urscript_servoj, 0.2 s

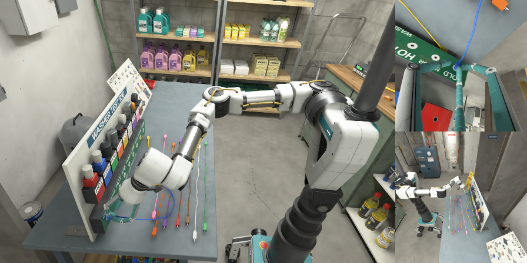R joints 89 -5 -101 77 56 -72 -6, 709 220 92, 50 6 -86, -12 99 0, 19, tips 0 -36 198, 6 3 198, 0 -6 195. Torso joints 298. Base. Camera 395 642 783, 10 -81 -57, -99 -16 6
servoj([1.5589, -0.0829, -1.7677, 1.3396, 0.9800, -1.2634, -0.1127])
rq_move(227)
set_thumb([0.000, -0.036, 0.198])
set_index([0.006, 0.003, 0.198])
set_middle([0.000, -0.006, 0.195])
set_torso([0.298])
set_base([0.000, 0.000, 0.0000])

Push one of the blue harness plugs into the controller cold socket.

servoj([1.5948, 0.0002, -1.7551, 1.4840, 0.9858, -1.3393, -0.0053])
rq_move(232)
set_thumb([0.000, -0.037, 0.198])
set_index([0.003, 0.002, 0.197])
set_middle([0.001, -0.002, 0.196])
set_torso([0.299])
set_base([0.000, 0.000, 0.0003])
